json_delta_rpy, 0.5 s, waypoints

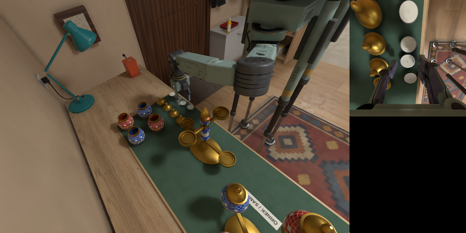R 539 -219 52, 0 0 -100, -100 5 0, 51. Base. Camera 926 312 664, -34 -57 -75, -76 63 -14

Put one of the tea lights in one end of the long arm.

{"arm": {"position": {"x": 0.0, "y": 0.0, "z": -14.0}, "rotation": {"roll": -0.4, "pitch": -0.2, "yaw": -0.2}}, "base": {"forward": -0.3, "left": -0.2, "turn_left": 0.0}}
